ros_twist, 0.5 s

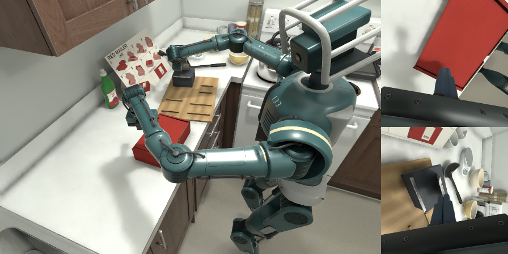R 642 -373 172, 17 -76 -62, 13 -61 78, 0. L 563 152 136, -2 -11 -99, -95 -30 5, 0. Base. Camera 148 690 788, 29 -67 -69, -93 -37 -3

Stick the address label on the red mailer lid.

right_twist: {linear: {x: -0.051, y: 0.184, z: 0.034}, angular: {x: -0.01, y: 0.01, z: 0.59}}
right_gripper: {position: 0.000}
left_twist: {linear: {x: 0.035, y: 0.017, z: 0.015}, angular: {x: 0.21, y: -0.05, z: -0.59}}
left_gripper: {position: 0.000}
cmd_vel: {linear: {x: 0.000, y: 0.000}, angular: {z: 0.000}}
